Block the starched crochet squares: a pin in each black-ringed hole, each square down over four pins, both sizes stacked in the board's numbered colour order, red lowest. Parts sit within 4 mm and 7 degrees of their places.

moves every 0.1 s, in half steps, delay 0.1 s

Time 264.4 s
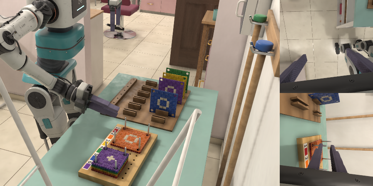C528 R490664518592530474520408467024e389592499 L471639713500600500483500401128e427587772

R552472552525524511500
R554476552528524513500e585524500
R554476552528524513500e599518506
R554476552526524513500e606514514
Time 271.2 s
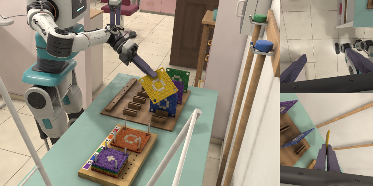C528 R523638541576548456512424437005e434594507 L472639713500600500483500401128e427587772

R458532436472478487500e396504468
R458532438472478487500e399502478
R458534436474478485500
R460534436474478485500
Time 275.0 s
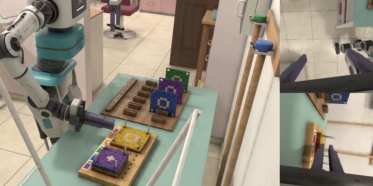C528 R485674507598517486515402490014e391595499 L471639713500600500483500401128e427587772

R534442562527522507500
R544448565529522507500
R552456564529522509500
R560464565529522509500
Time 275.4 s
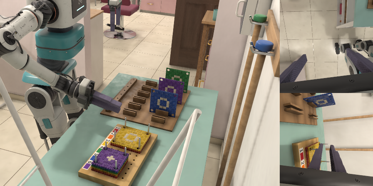C528 R491661520593526475517407468024e389593499 L471639713500600500483500401128e427587772

R564470565529522509500
R566476567529522511500
R567478569529524511500
R565478571529524511500
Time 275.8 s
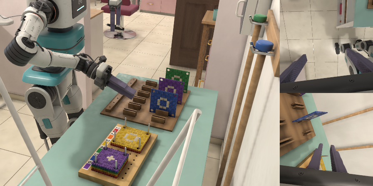C528 R505654535586539467516418446024e408599499 L471639713500600500483500401128e427587772

R561478571529522511500
R557480574529522511500
R555484576529524511500
R556486578529524509500e601504567
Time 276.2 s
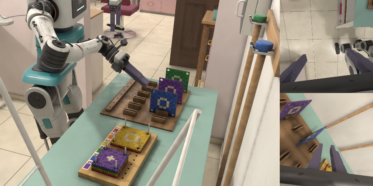C528 R519649550576553463511433427024e434603508 L471639713500600500483500401128e427587772

R554490580529522509500e589500570
R554494580529522509500e577504571
R556500580529522511500e570508578
R558506580529522511500e560508578
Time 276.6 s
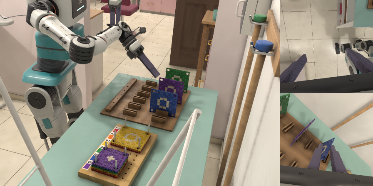C528 R531647567566566463501451413024e455604524 L471639713500600500483500401128e427587772

R558510582529522509500e552508580
R556514582529522509500e546508585
R558514582529520509500e541504588
R558514582529520509500e535500591
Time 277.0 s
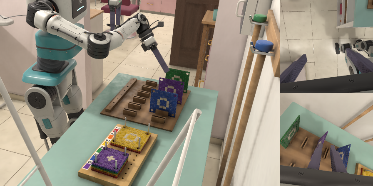C528 R543649585554579469488471405024e467606543 L471639713500600500483500401128e427587772

R558512582529522507500e529492591
R556512578529520505500
R550510569525518505500
R538508552519514504500
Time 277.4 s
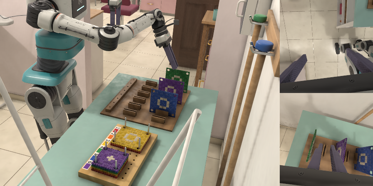C528 R555652603543588479473491404024e474604564 L472639713500600500483500401128e427587772

R526504535512508501500
R516502514506504499500
hold
hold
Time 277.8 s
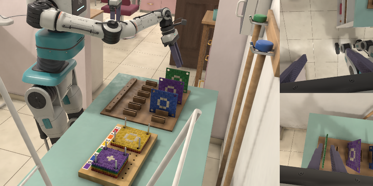C528 R561653612539591485466499406024e476602576 L471639713500600500483500401128e427587772

hold
hold
hold
R500514500
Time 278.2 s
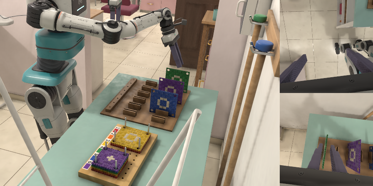C528 R561653611540591485466499406024e476602575 L471639713500600500483500401128e427587772

R500530500
R500542500
R498544500
R498536502
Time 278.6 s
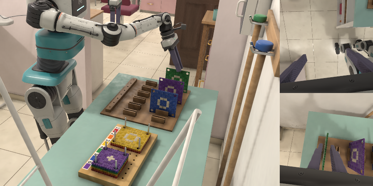C528 R561660611540591485466499406024e475605576 L472639713500600500483500401128e427587772

R500526500
R500514500
hold
R500500500
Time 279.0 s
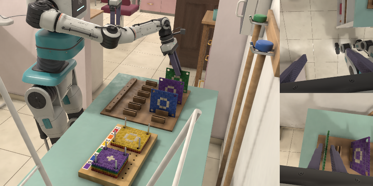C528 R561665612540591485466499406024e474608576 L472639713500600500483500401128e427587772

R500500500502500500476
hold
R500500500500500500500
hold
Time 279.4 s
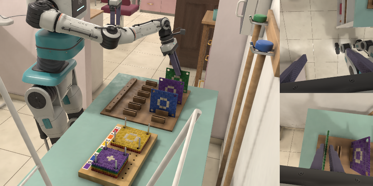C528 R561665611540591486466500406006e474608576 L471639713500600500483500401128e427587772

hold
hold
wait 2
R500476500
R500452500
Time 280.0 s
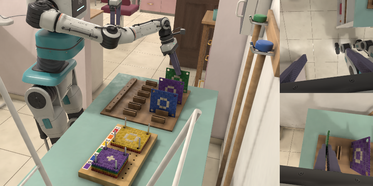C528 R561664612540591485466500406005e474608576 L472639713500600500483500401128e427587772

R497428494498498500500
R494414487492496499500
R485406472483488496500e508454467
R477406456475482495500e502458449
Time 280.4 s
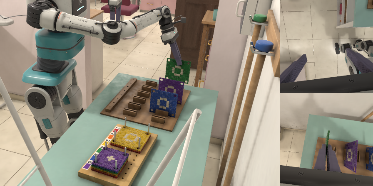C528 R560648610541590483469497405005e476602574 L472639713500600500483500401128e427587772

R469414445471480493500
R467424439469480492500
R464440432469480492500
R461456426469478492500
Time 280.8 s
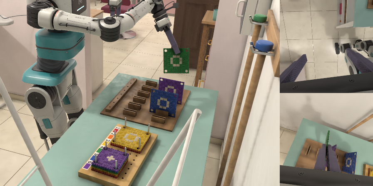C528 R552628596552580470484475404005e474594557 L471639713500600500483500401128e427587772

R458476418471478489500
R456494415471478489500e460504404
R453510413471478489500e450506401
R453520411470478487500e438510399
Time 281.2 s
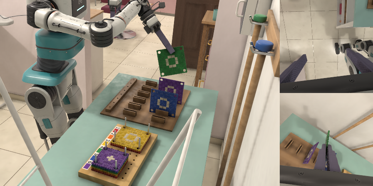C528 R544625580563569465496458410005e469594542 L472639713500600500483500401128e427587772

R453528413472478487500
R454530419472478487500
R455530423472478487500
R457530425472478487500
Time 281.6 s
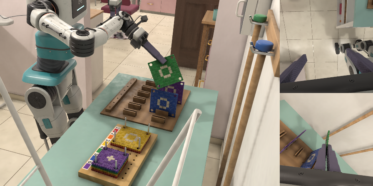C528 R534631562575554463505439421005e453597521 L471639713500600500483500401128e427587772

R457532427472478487500
R457534429472478487500
R458534431472478487500
R458534431474478487500
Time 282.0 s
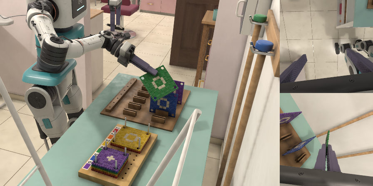C528 R524638546586539467511423437005e431599506 L472639713500600500483500401128e427587772

R458534431474478487500
R457534429472478487500
R457534429472478485500
R456536431472476485500
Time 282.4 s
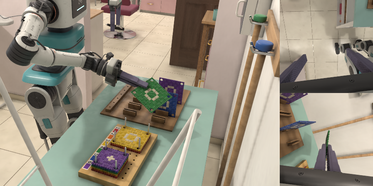C528 R515645531594524475511411455005e406598499 L471639713500600500483500401128e427587772

R456536431472476487500
R454536431470478487500
R454538431470478485500
R456538433472476487500
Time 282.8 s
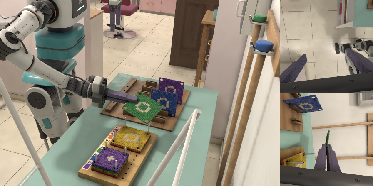C528 R505654515599511488508403477005e392593499 L471639713500600500483500401128e427587772

R461540442475476489500
R466540452477480489500
R476536469483486492500
R486526482489490495500
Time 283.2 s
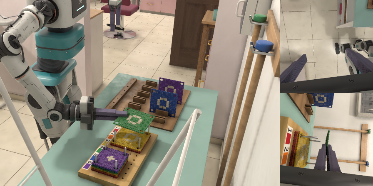C528 R496663503600502503502400496005e392595499 L471639713500600500483500401128e427587772

R493514493494496497500
hold
R500500500
hold
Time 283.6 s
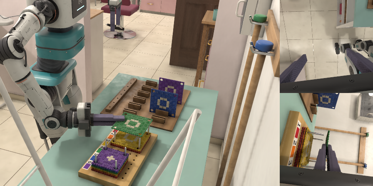C528 R495665502600500506500400500005e394598499 L472639713500600500483500401128e427587772

R500502500
R502512498
R502524496500500502500e520508500
R500530498503500506500e518506500
R502526498503500510500
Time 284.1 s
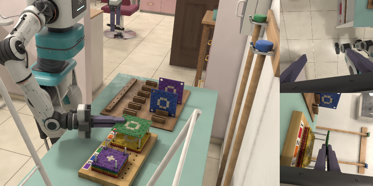C528 R495668501600501507501400500005e396599499 L471639713500600500483500401128e427587772

R500526500506500513500
R500520500506500513500
R500516502506500513500
R500514500503500512510
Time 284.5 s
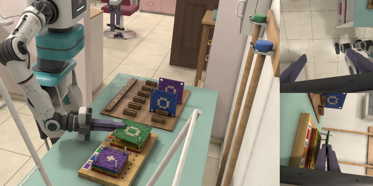C528 R495674501599510507510401496005e396599499 L472639713500600500483500401128e427587772

R500508500503500506509
hold
hold
hold
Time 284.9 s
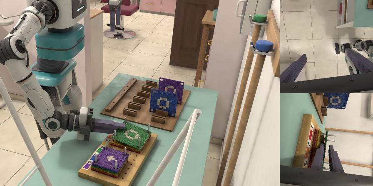C528 R495675501599514507514401494014e396598499 L472639713500600500483500401128e427587772

hold
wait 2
R481498508
R459496515
R448494518500500502500
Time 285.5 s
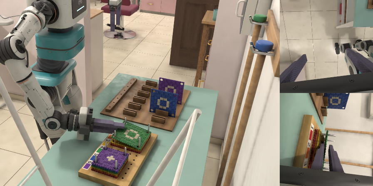C528 R494675502599514507514401494014e395598499 L472639713500600500483500401128e427587772

R452490518502502504500
R473480507509504509500
R494470497514508516510
R507460495518512520500
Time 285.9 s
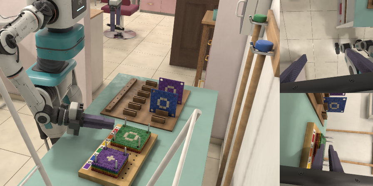C528 R484673505598517505518402491014e387593499 L471639713500600500483500401128e427587772

R512458497523514521500
R516456500523516521500
R521458504523518521500
R522468514522518518500
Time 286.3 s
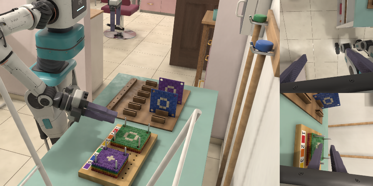C528 R487664504595532499531409474024e376584502 L471639713500600500483500401128e427587772

R522476518518518512500
R524480519515518510500
R527482523517520510500
R529484527517522510500
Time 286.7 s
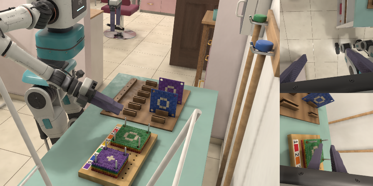C528 R492658507590543492535417457024e374581503 L471639713500600500483500401128e427587772

R532488528518524512500
R536488532520526512500
R538490536522528514500
R538492536522528514500
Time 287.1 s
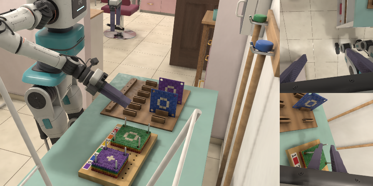C528 R499654514584551483532427440024e382583500 L471639713500600500483500401128e427587772

R536492536524528515500
R536490536524528515500
R538492534522526516500
R538494534522526516500
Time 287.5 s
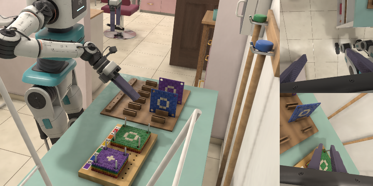C528 R508652523572565476524444421024e400596499 L471639713500600500483500401128e427587772

R538496534522526514500
R538496534522528514500
R538498534522528514500
R538498536522526514500
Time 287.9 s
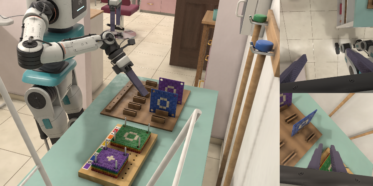C528 R517651530559577475512461409024e420604503 L471639713500600500483500401128e427587772

R536502536522526514500
R537502538522528514500
R539504538522528514500
R539504538522526514500e569500542
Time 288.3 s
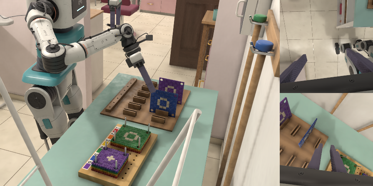C528 R525651538545586478496477403024e437608511 L471639713500600500483500401128e427587772

R536506536522526514500
R536506536522526514500
R534508536520524512500
R530506533517522510500
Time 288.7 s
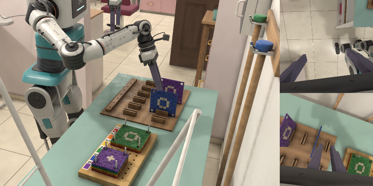C528 R532652545533593484480490402024e447608518 L471639713500600500483500401128e427587772

R525504525513518509500
R518504518511512505500
R509504511506508503500
R504502504
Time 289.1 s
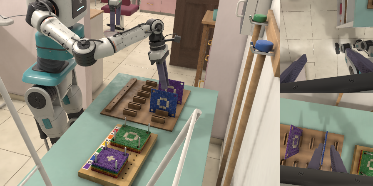C528 R538653552524597491467500406024e456607527 L472639713500600500483500401128e427587772

hold
hold
R500502498
R500514498
R500528500
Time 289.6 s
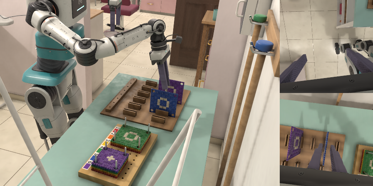C528 R538654552524597491466500406024e456608527 L471639713500600500483500401128e427587772

R500540500
R500544500
R500538500
R500528500
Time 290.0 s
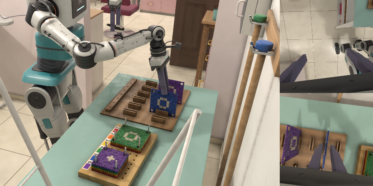C528 R538662552524597491466500406024e455612527 L471639713500600500483500401128e427587772

R500514500
hold
hold
R500498500500500500476
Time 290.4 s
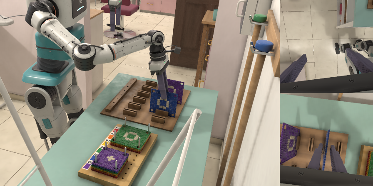C528 R538665552524597491466500406024e454612527 L471639713500600500483500401128e427587772

hold
hold
hold
hold
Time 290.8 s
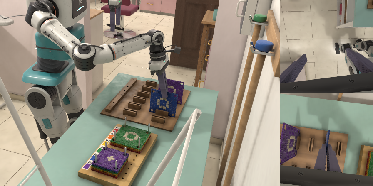C528 R538665552524597491466500406005e454612527 L471639713500600500483500401128e427587772

hold
R500480500
R500456500
R498444498500498498500
R495444495496496498500
